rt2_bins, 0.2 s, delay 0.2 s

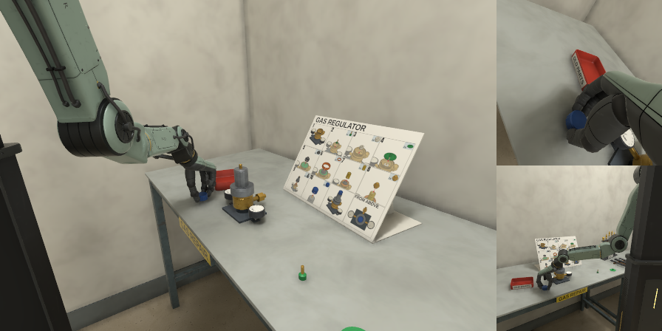R 166 559 828, 0 0 -100, 45 89 0, 32, tips 20 31 148, 31 82 149, 9 82 149, -14 51 67. Base. Camera 365 -385 1235, -3 95 -31, 100 1 -6

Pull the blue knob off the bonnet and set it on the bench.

0 128 128 126 128 128 128 218 128 128 128 128 128 128 128 128 128 128 128 128 128 128 128
